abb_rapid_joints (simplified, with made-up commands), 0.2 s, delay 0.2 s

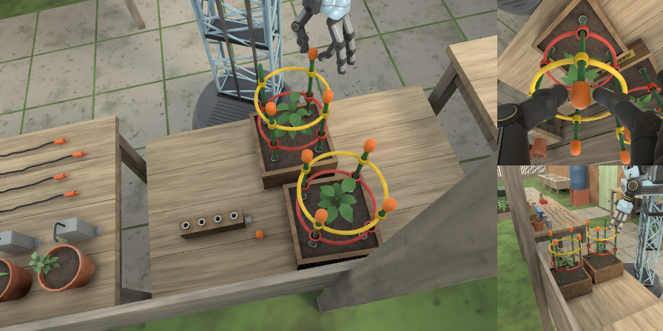R joints -51 41 31 137 -83 40 80, 232 392 436, 33 -9 -94, 24 97 0, 30, tips 0 -27 175, 30 100 173, 0 26 178, -30 100 174. Torso joints 752. Base. Camera 903 534 1158, -36 -24 -90, -35 93 -11
MoveAbsJ [-51.2,41.1,30.7,137.5,-83.1,39.9,80.4], v10, fine, tool0;
g_MoveTo 30.3;
Set_thumb [0.0,-27.4,174.6];
Set_index [30.3,100.4,173.5];
Set_middle [0.0,26.2,177.7];
Set_ring [-30.3,99.6,173.7];
Set_torso [752.5];
Set_base [0.0,0.0,0.0];

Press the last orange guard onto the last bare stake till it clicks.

MoveAbsJ [-50.6,39.2,31.7,137.9,-80.7,40.0,78.2], v80, fine, tool0;
g_MoveTo 40.1;
Set_thumb [0.0,-32.9,175.7];
Set_index [30.3,123.3,158.1];
Set_middle [0.0,31.0,177.8];
Set_ring [-30.3,123.5,158.2];
Set_base [0.3,0.0,0.0];
